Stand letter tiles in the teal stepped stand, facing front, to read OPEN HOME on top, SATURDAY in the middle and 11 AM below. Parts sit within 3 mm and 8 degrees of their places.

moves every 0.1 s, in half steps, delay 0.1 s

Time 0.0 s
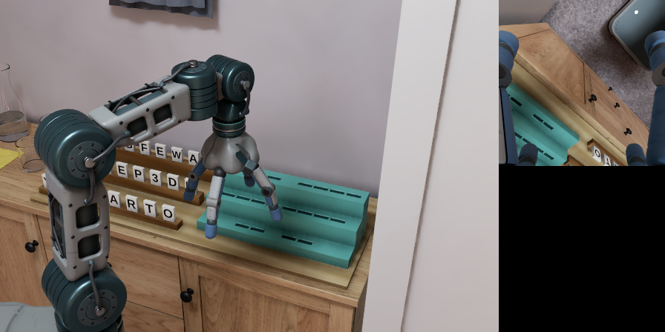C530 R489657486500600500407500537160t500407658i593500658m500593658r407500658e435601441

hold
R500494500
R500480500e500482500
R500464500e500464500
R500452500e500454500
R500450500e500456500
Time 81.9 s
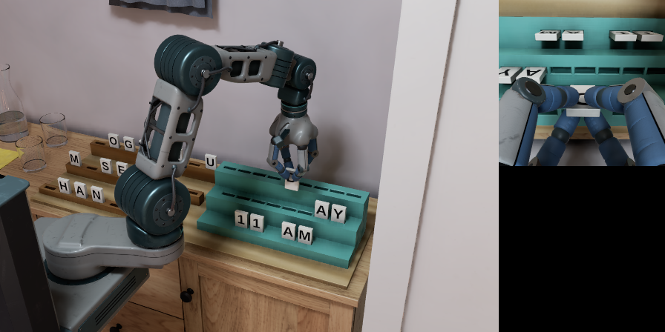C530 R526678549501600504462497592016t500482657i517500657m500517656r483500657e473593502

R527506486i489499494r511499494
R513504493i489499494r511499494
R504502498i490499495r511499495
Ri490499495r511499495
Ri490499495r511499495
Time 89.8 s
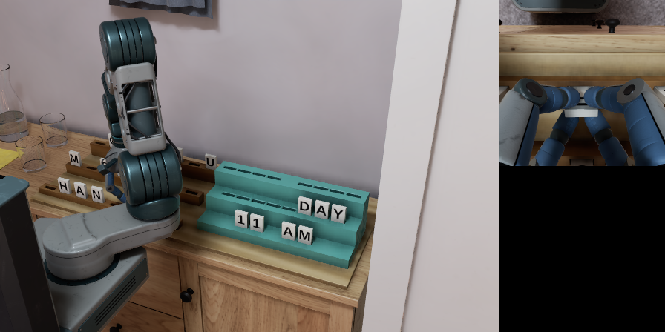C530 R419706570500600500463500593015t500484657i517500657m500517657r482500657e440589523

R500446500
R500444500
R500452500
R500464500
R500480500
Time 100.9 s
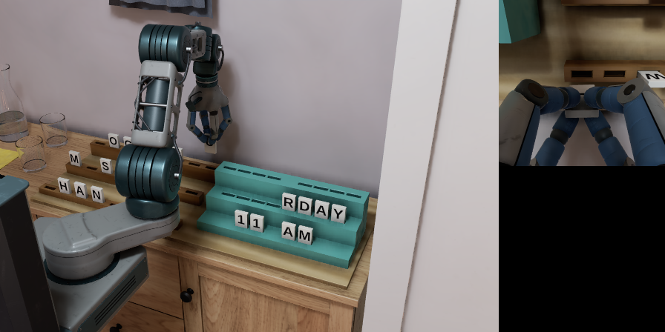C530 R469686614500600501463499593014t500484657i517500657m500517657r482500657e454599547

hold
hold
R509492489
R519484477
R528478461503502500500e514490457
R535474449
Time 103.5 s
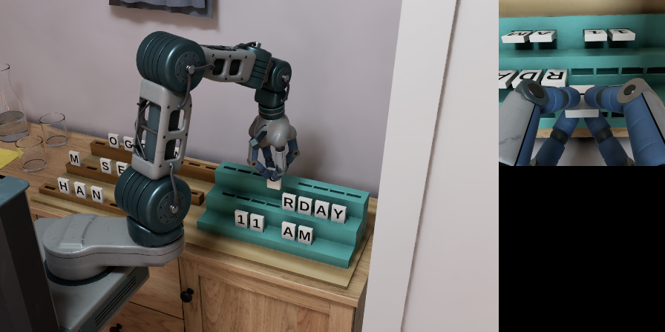C530 R512680555504600507465494593014t500484657i517500657m500517657r482500657e464589500

R500512500
R498532499499500502500
R498544499
R500546500e518508509
R500540500e517508508
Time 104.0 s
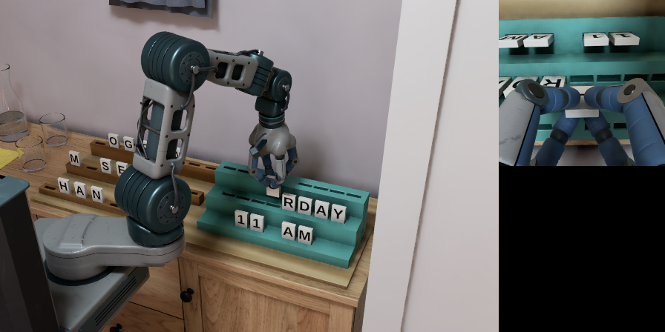C530 R512688555503600507465495593014t500484657i517500657m500517657r482500656e466591503

R500532500e512506507
R499524502
R500518500m499488494
R501514498m499488494
R500512500m499488495
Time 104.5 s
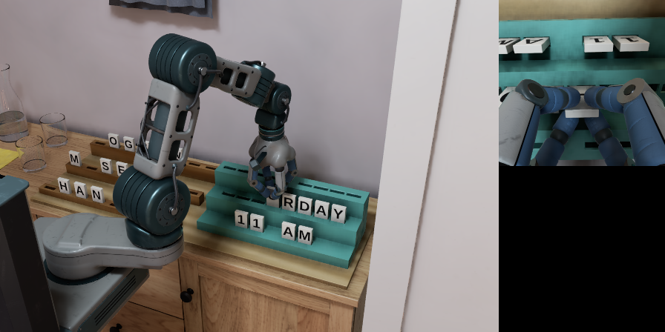C530 R512694555503600507465495593014t500484657i517500657m500517657r482500656e469592504

R500508500m499488495
Rm499488495
R500500500m499488494
Ri490500495m499488494
Rm499488494
Rt500504498i495500497m499494497r506500497
Rt500501500i500500501m500500501r501500500
Rt500498500i502500500m500502500r498500500
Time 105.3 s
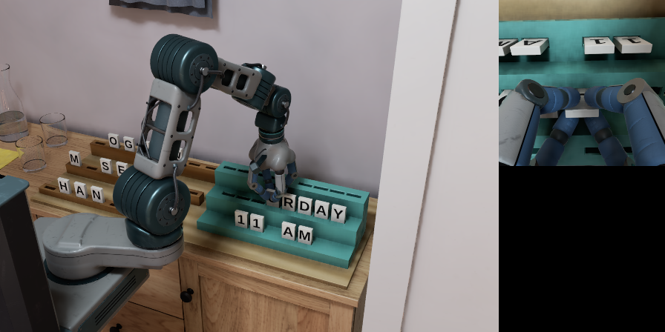C530 R512695555503600507465495593015t500484657i518500657m500518657r481500657e469592505

Rt500496500i504500500m500504500r496500500
hold
hold
Rt500497500
Ri501500500m500501500r501500500
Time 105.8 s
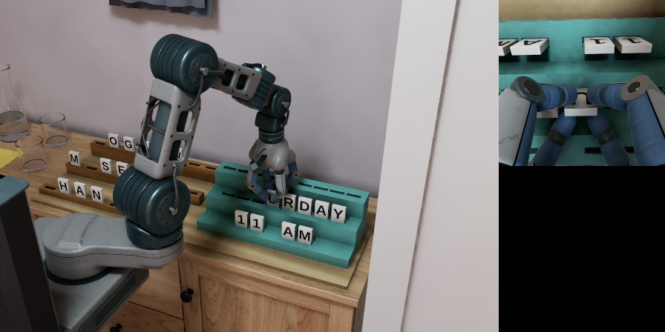C530 R512695555503600507465495593023t500480657i521500657m500522658r477500657e469592505

Rr501500501
Rr500500501
R500498500t500498500i503500500m500502500r498500500
R498492499r498500500
R498486499t500497500i504500500m500503500r497500500
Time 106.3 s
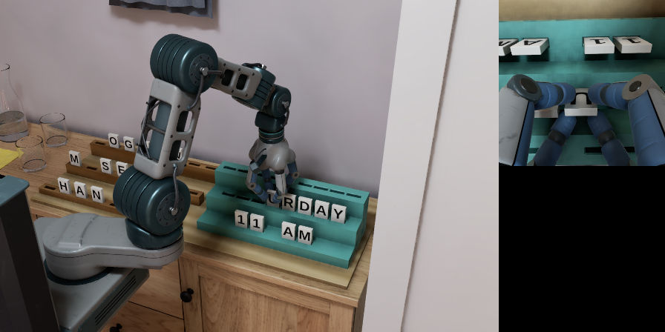C530 R512695555503600507465495593028t500476657i524500657m500523658r477500657e469592504

R500482500m500503500r497500500
R497476500m500502500
R489468501499500502500t500499500r499500500
R468472505
R440484508497500500500
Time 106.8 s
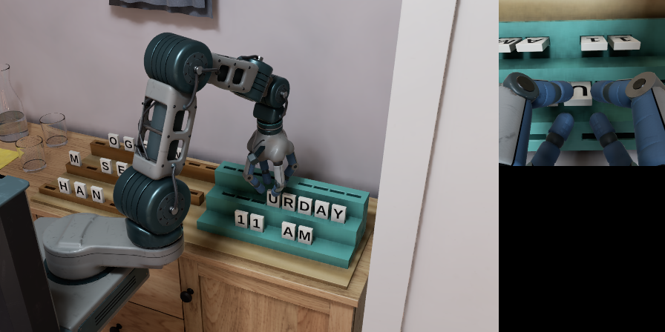C530 R508688555503600507465495594033t500474657i526500657m500526658r474500657e465590502

R412496512
R395500513496498502500
R389504514
R389508514
R389510514498500503500
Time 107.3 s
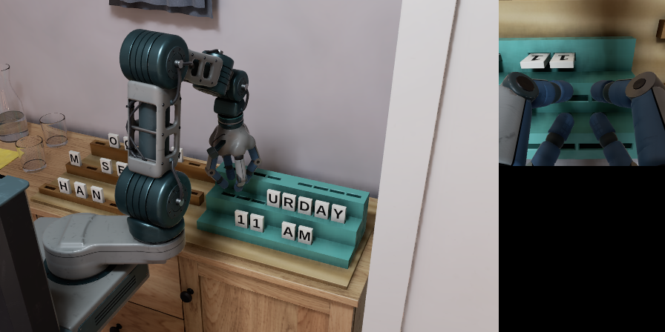C530 R482688559503600504464497593033t500474657i526500657m500526658r474500657e455587498

R389510514
R388512516
R389514514498498503500
R390514513
R395516513
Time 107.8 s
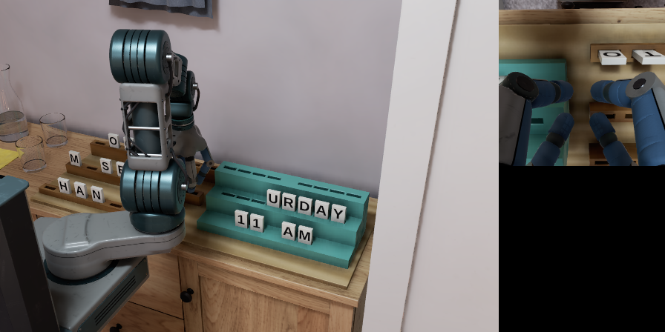C530 R452692562501600503464498593033t500474657i526500657m500526658r474500657e450587500

R403516512498500503500
R420514511
R441512507496498502500
R461508504
R476504504
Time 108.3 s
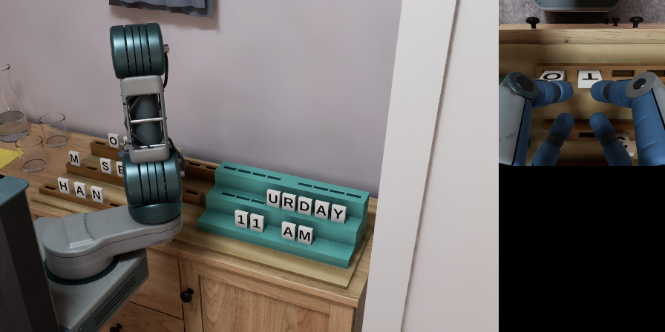C530 R433695564501600500463500593033t500474657i526500657m500526658r474500657e447587508

hold
hold
hold
R502522501
R502544501e496510530
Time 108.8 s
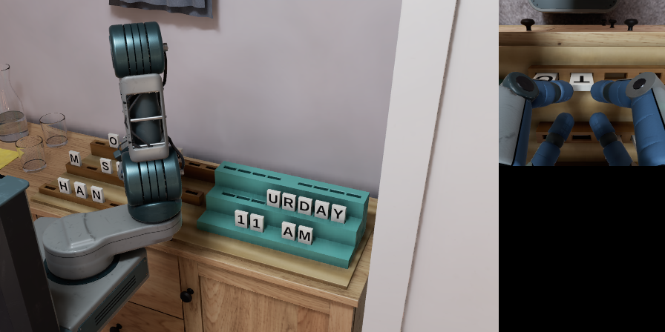C530 R432697565500600500463500593033t500474657i526500657m500526658r474500657e446587510

R500554500
R500552497t500505500i496500500m500495500r505500500
R499540502
R502526501t500505500i496500500m500495500
R501510498t500505500i496500500m500495500r505500500
